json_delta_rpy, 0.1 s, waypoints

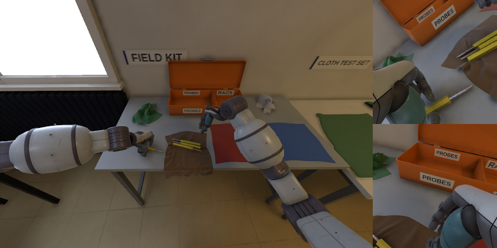R 715 -92 891, -15 37 -92, 99 0 -16, 15, tips 21 40 154, 30 75 155, 6 76 155. L 621 210 827, -1 0 -100, -98 22 1, 12, tips 24 -35 133, 26 -81 135, 8 -54 93. Base. Head 0 45. Camera 196 0 1447, 71 0 -71, 0 -100 0

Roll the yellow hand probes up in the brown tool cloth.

{"right": {"position": {"x": -0.1, "y": 0.0, "z": -0.1}, "rotation": {"roll": -0.1, "pitch": 0.0, "yaw": -0.2}, "thumb": {"thumb_x": 0.2, "thumb_y": -0.1, "thumb_z": 0.0}, "index": {"index_x": 0.0, "index_y": -0.5, "index_z": 0.0}, "middle": {"middle_x": 0.1, "middle_y": -1.7, "middle_z": 0.0}}, "left": {"position": {"x": 0.1, "y": 0.0, "z": -3.1}, "rotation": {"roll": 0.5, "pitch": 0.0, "yaw": -0.4}, "thumb": {"thumb_x": -0.4, "thumb_y": 0.7, "thumb_z": 0.1}, "index": {"index_x": -0.2, "index_y": -0.8, "index_z": 0.0}, "middle": {"middle_x": 0.0, "middle_y": 0.0, "middle_z": 0.4}}, "base": {"forward": 0.3, "left": -0.1, "turn_left": 0.0}, "head": {"pan": 0.2, "tilt": -0.5}}
